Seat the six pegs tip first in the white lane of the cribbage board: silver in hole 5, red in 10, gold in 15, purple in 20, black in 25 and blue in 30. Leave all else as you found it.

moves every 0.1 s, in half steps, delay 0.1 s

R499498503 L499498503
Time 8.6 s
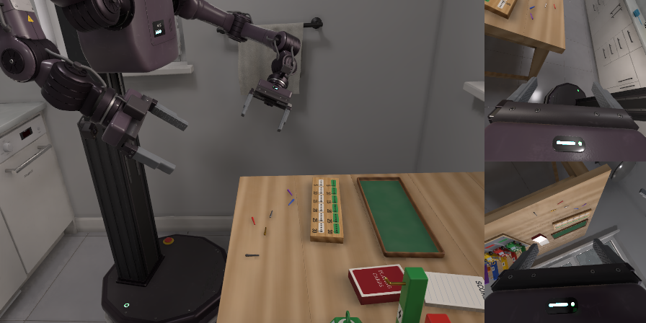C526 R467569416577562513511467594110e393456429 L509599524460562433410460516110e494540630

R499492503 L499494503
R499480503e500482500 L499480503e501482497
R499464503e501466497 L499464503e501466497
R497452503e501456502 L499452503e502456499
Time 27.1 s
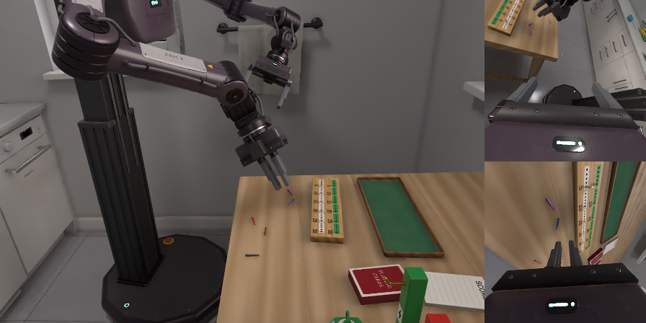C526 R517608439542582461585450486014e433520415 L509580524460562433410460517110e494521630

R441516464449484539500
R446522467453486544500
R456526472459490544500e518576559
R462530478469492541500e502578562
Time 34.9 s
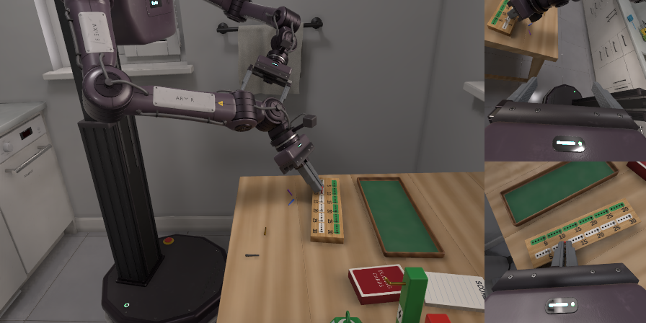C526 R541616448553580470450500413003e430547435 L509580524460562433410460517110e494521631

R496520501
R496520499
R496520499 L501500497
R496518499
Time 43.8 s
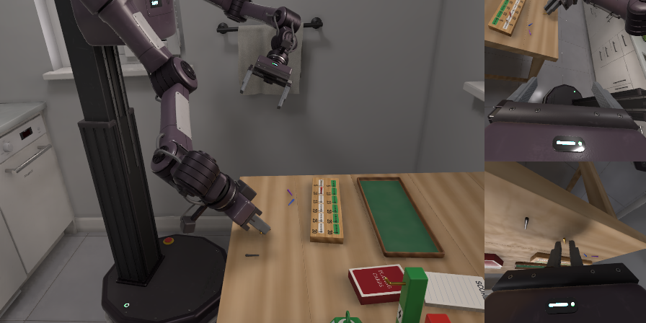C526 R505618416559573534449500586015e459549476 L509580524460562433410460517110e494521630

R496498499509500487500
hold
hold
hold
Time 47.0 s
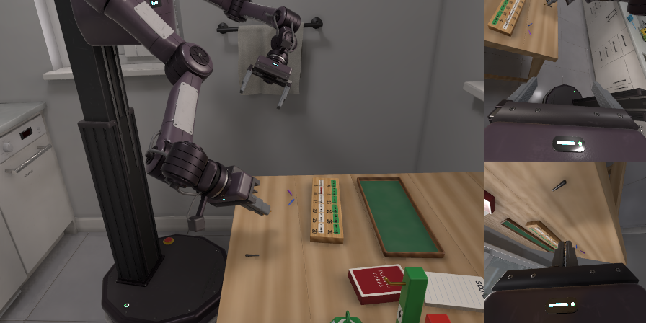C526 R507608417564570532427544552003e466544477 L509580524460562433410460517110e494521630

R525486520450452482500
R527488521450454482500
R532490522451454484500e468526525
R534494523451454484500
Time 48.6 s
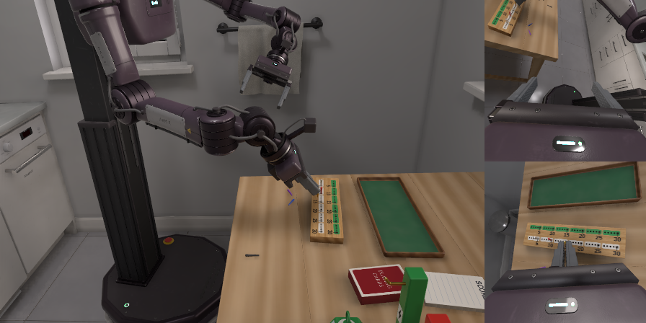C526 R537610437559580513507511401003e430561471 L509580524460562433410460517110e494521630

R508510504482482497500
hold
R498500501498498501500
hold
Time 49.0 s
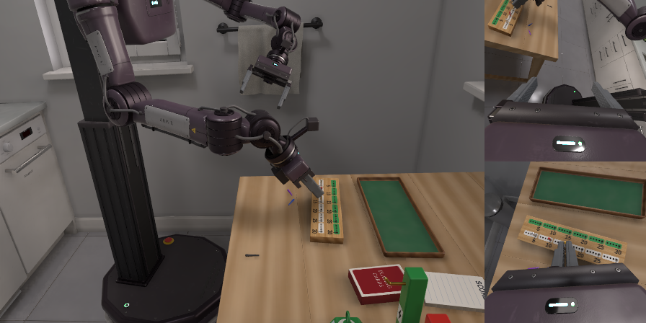C526 R538612437558581512520500402003e428561467 L509580524460562433410460517110e494521630

hold
R498500501
R498502501
R498504501
R497506499
R498506501
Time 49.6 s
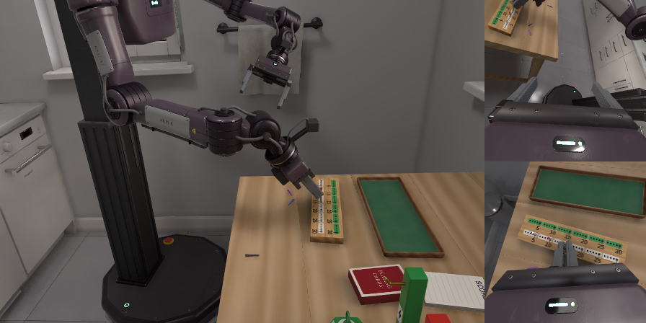C526 R539613437558581512519500402003e428561467 L509580524460562433410460517110e494521630

R498506501
R498506501
hold
hold
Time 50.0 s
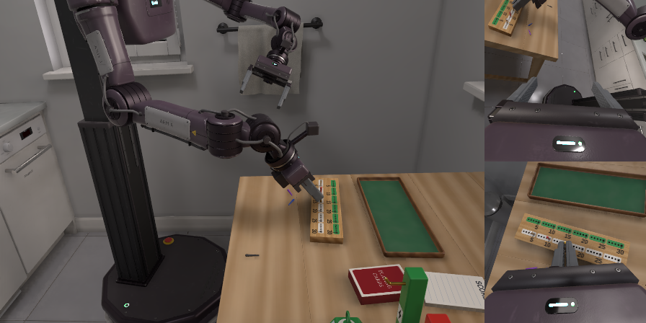C526 R539615437558581512520500402003e428561466 L509580524460562433410460516110e494521630

R498504501
R498512501
R498516501
R496520501
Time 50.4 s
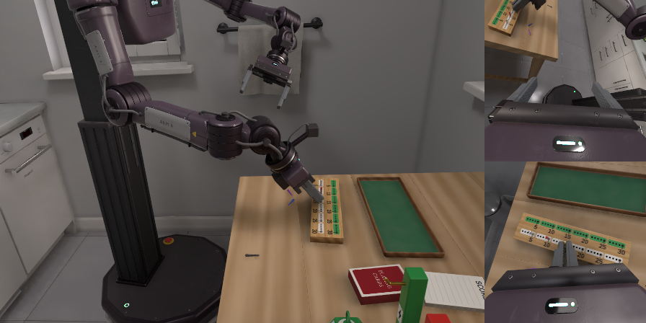C526 R539616437559580511519500402003e428561466 L509580524460562433410460517110e494521630

R496522501
hold
hold
hold
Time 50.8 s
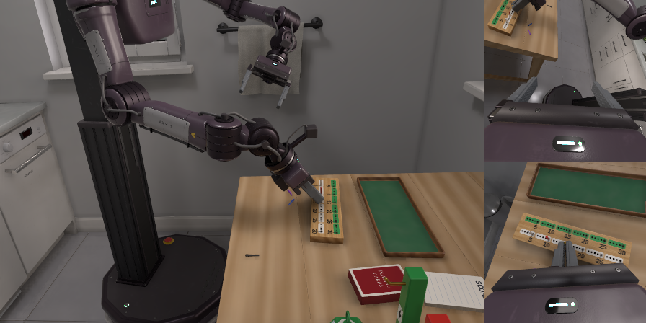C526 R539616437560579511520499402003e428561466 L509580524460562433410460517110e494521630

R496512501
R496504499
R496498501
R496494501
hold
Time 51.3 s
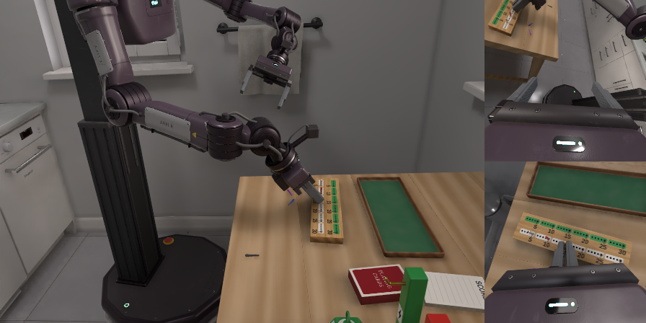C526 R539616437558581512519500402003e428561466 L510580524460562433410460517110e494521630

hold
hold
hold
R498496501499500498510
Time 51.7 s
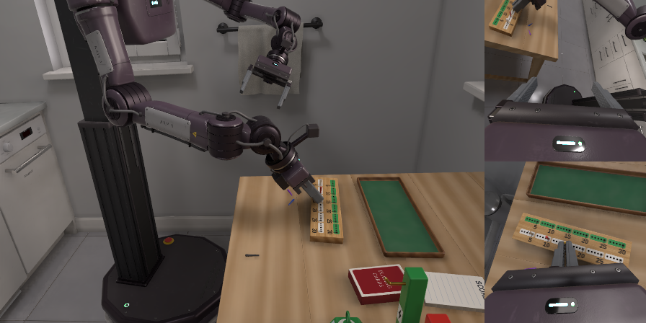C526 R539616437558581512519500402003e428561466 L509580524460562433410460517110e494521630

R498498501499500498508
R498500501500500500511
hold
R498500501
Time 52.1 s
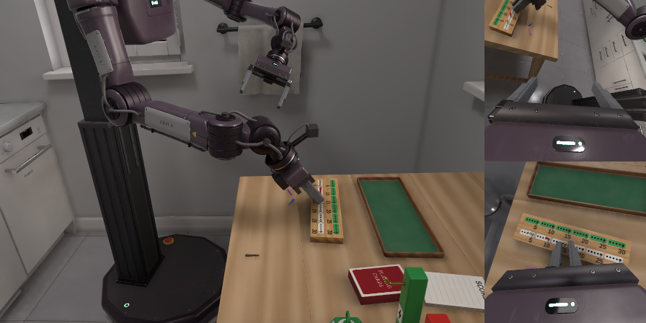C526 R539616437558581511519500402011e428561466 L509580524460562433410460517110e494521630

hold
hold
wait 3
R498492501
R498484501497498499500
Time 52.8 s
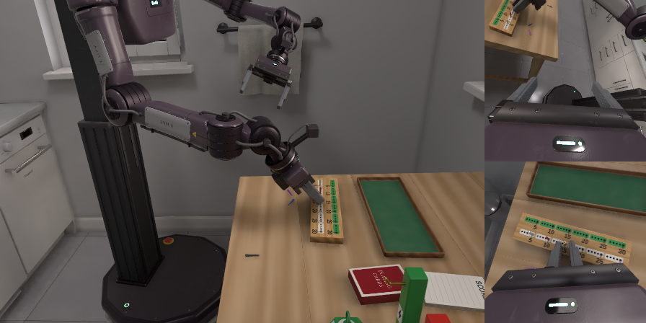C526 R539615437558581511519500402014e428561466 L509580524460562433410460517110e494521630

R496478501487492498500
R493478504474486498500
R490478509458476498500
R489482512446470502500
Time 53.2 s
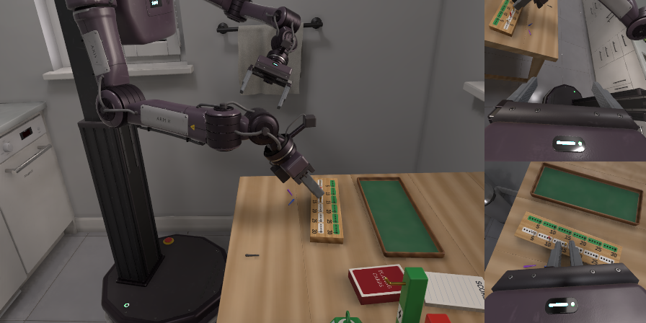C526 R538611438558581502530481407014e422561463 L509580524460562433410460517110e494521630

R486484517443468505500
R483488520442468508500
R482492522443468511500
R480494525445468517500
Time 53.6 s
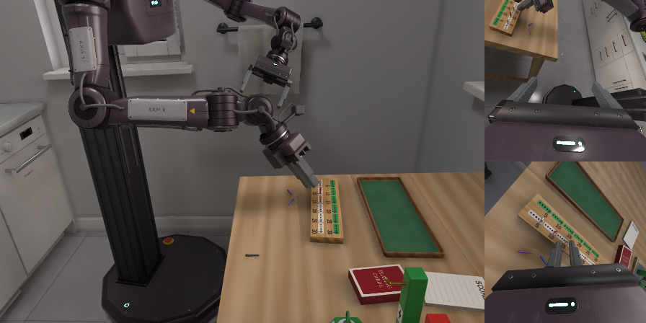C526 R535609442556581483550450429014e415559453 L509580524460562433410460517110e494521630

R481494527446470521500
R479498527447470525500
R477500528448470529500
R477502528449472532500
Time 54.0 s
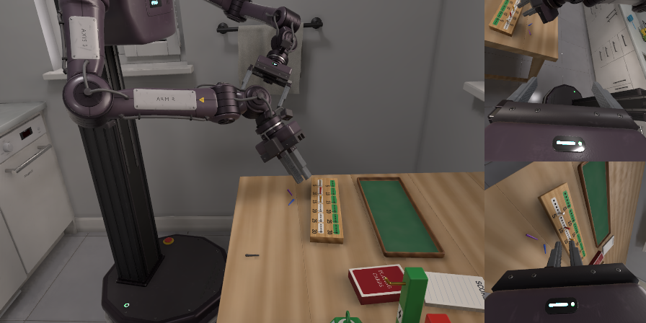C526 R530608448548578460575440472014e422547434 L509580524460562433410460516110e494521630

R477508526451474538500
R477512526454474541500
R479518525457474545500
R482522522460476548500
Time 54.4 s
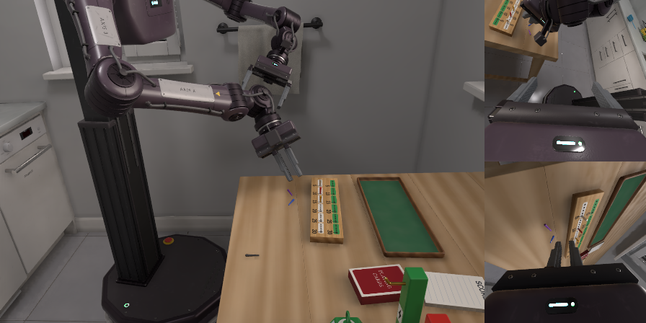C526 R526611453535572441592462508014e438542434 L509580524460562433410460517110e494521630

R485524519466478546500
R488524516473482542500
R489524512480488531500
R492518507489492520500
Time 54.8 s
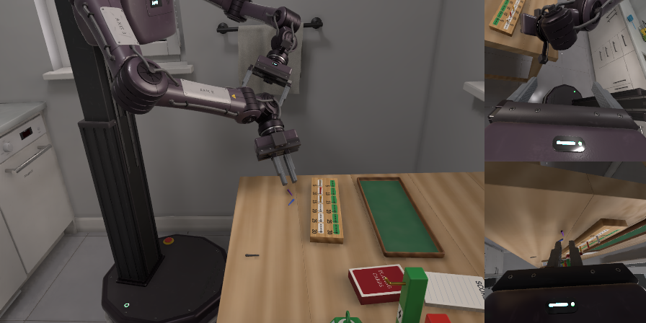C526 R524616456522567429597495526014e446545442 L509580524460562433410460517110e494521630

R495510504497496509500
hold
hold
hold
R499506498
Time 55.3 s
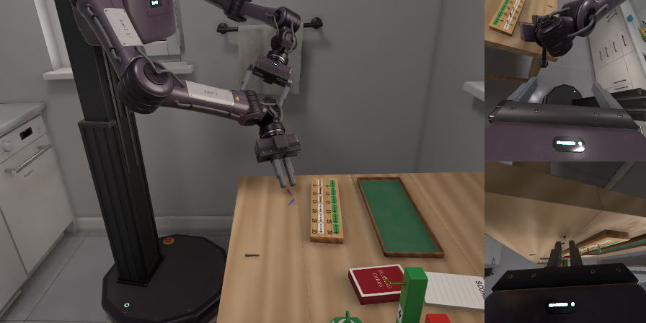C526 R523617457521566428596500528014e447545444 L509580524460562433410460517110e494521630

R499512498500498500500
R500512500
R498506501
R498502501
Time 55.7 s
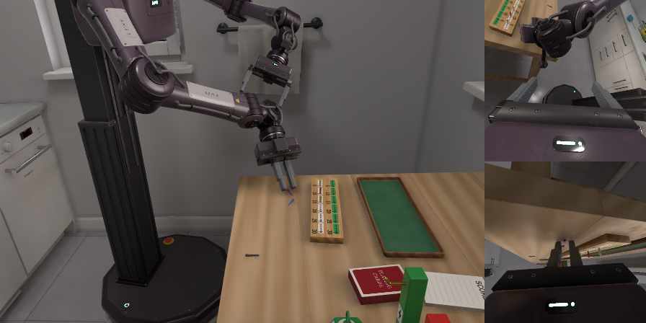C526 R523620456521566428596500528014e447545444 L509580524460562433410460517110e494521630

R497502499
hold
R497500499500500500486
hold
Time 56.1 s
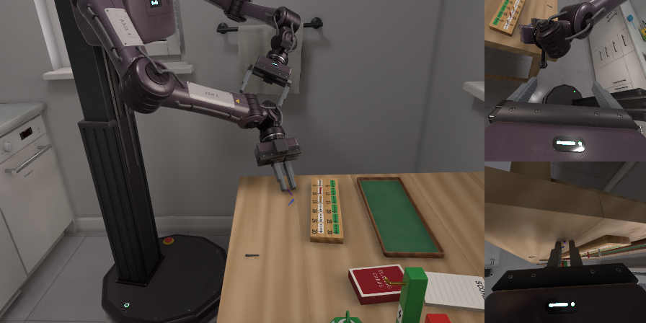C526 R523620456521566428596500528014e448545444 L509580524460562433410460517110e494521630

hold
hold
hold
hold
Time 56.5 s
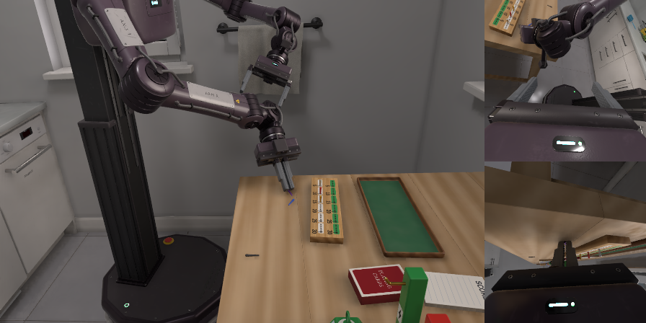C526 R523620456521566428596500528004e448545444 L509580524460562433410460517110e494521630

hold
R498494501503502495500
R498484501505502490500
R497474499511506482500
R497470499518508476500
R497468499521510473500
